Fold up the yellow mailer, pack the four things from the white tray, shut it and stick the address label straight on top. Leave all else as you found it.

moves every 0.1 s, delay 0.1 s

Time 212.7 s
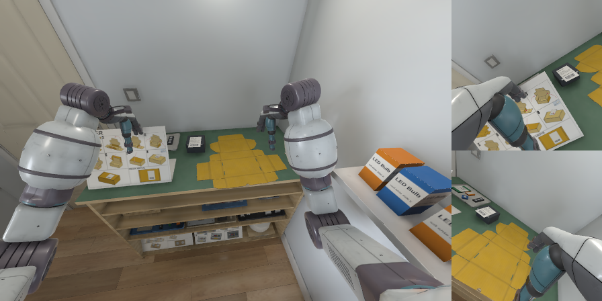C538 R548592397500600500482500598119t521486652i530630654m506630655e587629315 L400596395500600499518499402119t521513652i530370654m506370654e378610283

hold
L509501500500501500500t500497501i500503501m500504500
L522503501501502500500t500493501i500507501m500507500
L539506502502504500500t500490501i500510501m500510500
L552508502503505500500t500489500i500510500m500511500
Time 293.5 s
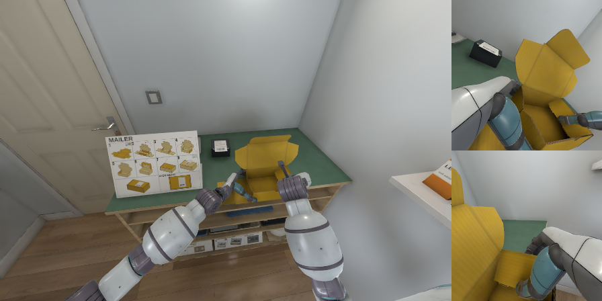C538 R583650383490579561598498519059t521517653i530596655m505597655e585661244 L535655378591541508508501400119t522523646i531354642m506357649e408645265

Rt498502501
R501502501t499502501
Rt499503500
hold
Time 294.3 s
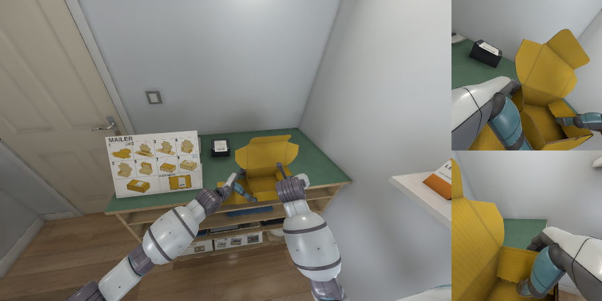C538 R583652385491579561598497518055t520518654i530593655m505594655e584661245 L535655378591541508509501400119t522523646i530353642m506357649e409645265

R500502519504502497500i500494500m500495500 L500501502499498500500t499486505
R500502519504502497500i500494500m500495500 L499501502499497500500t499487504i500505502
R500502519504501497500i500494500m500495500e499499512 L498502503499497500500m498512503
R499503519504501497500i500494500m500495500e500498512 L499502502499497500500t500487504i501504502
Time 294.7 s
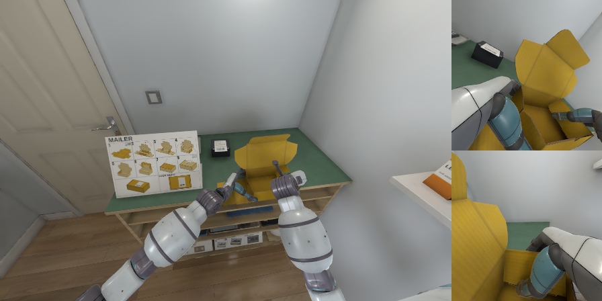C538 R583652392496576565598492516048t521518654i530586655m505588655e583661249 L535654378591541511512501401119t521524645i530354642m506358649e412648262

R499501520504501497500i500494500m500495500e498498513 L499502502499497500500
R498501521504501497500i500494500m500495500e496499513 L499501503499497500500i500503502
R498503521504501497500i500493500m500495500e496499512 L499501503499497500500
R498503519504501497500i500493500m500495500e497499511 L499502502499497500500
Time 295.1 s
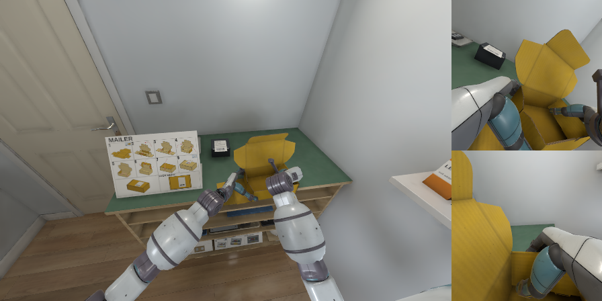C538 R583652401500572569598487514041t521518654i530579655m505581655e581661255 L535655380590541515516501401119t522524645i530353642m506358649e415650260

R498501514503500498500i500499500m500495500 L499502502499497500500t499488504m499511502
R498501509501498499500i500501499m500495500 L499502502499497500500
R498500507500497500500m500495500 L500501502499497500500t498489504
R499501506500498500500m500495500 L500501502
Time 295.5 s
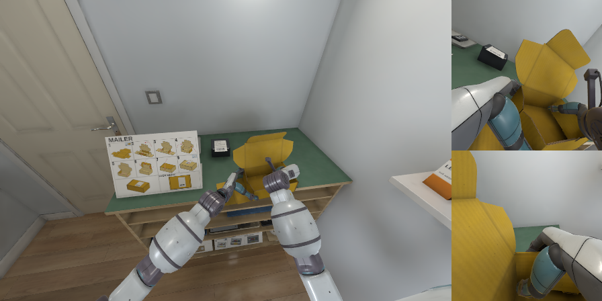C538 R582652406500571571598485515038t521518654i530577655m505576655e582660258 L534655381589541518520501402119t522524645i530353642m506358649e419652258

R498501505501498498500t501507500i500499500m500499500 L500501502499498500500
R497500504502498496500t501519498i500492498m501497498 L499501502499498500500
R498500502502499495500t502529494i500485495m501493496
R499500500502500495500t502529493i500482494m501490495
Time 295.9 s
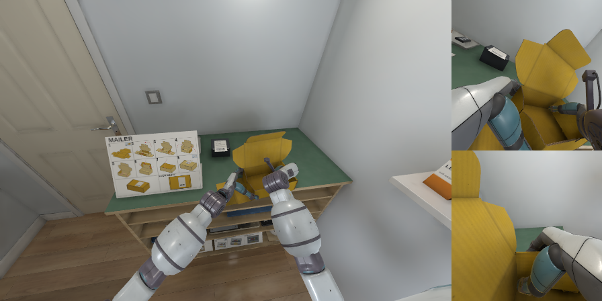C538 R581652407501569572597480517021t522532652i530574654m506573654e582660258 L534655381589541520522501402119t521525645i530353642m506358649e421653256

R499500500502500496500t501518495i499484494m500490496
R497500499502499496500t501512497i499482494m500489496 Lt501488504m499510502
R497499499502499495500t500510498i499483494m500490497
R497499499502500495500t501511497i500482494m501490497
